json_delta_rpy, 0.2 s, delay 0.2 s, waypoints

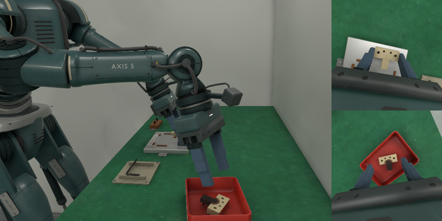R 632 -369 83, 28 -9 -96, -34 -94 -1, 68. L 517 -16 52, 46 -1 -89, 0 -100 1, 57. Base. Camera 654 -930 336, -19 95 -23, 98 19 -4

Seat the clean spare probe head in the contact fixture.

{"right": {"position": {"x": -0.7, "y": -0.7, "z": 0.4}, "rotation": {"roll": -0.2, "pitch": -0.1, "yaw": 0.5}}, "left": {"position": {"x": 0.0, "y": 0.0, "z": -8.0}, "rotation": {"roll": 0.1, "pitch": 0.4, "yaw": -0.3}, "grip": 0.43}, "base": {"forward": -0.3, "left": 0.1, "turn_left": 0.0}}
